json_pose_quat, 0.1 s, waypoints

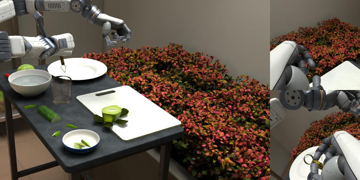R 302 352 239, -55 74 -39, 78 62 9, 0, tips 17 35 106, 19 55 108, 7 45 62, -10 43 56, -22 42 51. L 530 402 237, 41 -42 -81, -86 -48 -18, 9, tips 17 -30 106, 18 -64 107, 7 -43 74, -10 -41 66, -21 -39 60. Camera 863 -1000 722, -17 89 -42, 98 21 5
{"right": {"position": [0.302, 0.352, 0.239], "rotation": [0.480, -0.339, -0.762, -0.273], "gripper": 0.000, "thumb": [0.017, 0.035, 0.106], "index": [0.019, 0.055, 0.108], "middle": [0.007, 0.045, 0.062], "ring": [-0.010, 0.043, 0.056], "little": [-0.022, 0.042, 0.051]}, "left": {"position": [0.530, 0.402, 0.237], "rotation": [0.074, 0.808, -0.504, 0.297], "gripper": 0.009, "thumb": [0.017, -0.030, 0.106], "index": [0.018, -0.064, 0.107], "middle": [0.007, -0.043, 0.074], "ring": [-0.010, -0.041, 0.066], "little": [-0.021, -0.039, 0.060]}}

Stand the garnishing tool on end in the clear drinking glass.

{"right": {"position": [0.281, 0.380, 0.229], "rotation": [0.536, -0.365, -0.708, -0.279], "thumb": [0.020, 0.051, 0.098], "index": [0.023, 0.038, 0.095], "middle": [0.007, 0.044, 0.063], "ring": [-0.010, 0.044, 0.056]}, "left": {"position": [0.530, 0.401, 0.237], "rotation": [0.073, 0.808, -0.505, 0.296], "gripper": 0.008, "index": [0.018, -0.063, 0.107], "little": [-0.021, -0.038, 0.059]}}
